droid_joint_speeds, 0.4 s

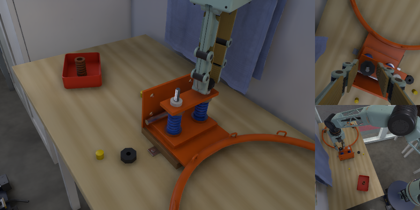R joints -49 58 62 0 61 -147, 690 757 163, 0 0 -100, 27 -96 0, 47. Torso joints 160. Camera 1007 358 465, -61 50 -62, 60 80 5

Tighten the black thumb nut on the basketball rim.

[0.00, 0.00, 0.00, 0.00, 0.00, 0.01, 0.83, 0.000]
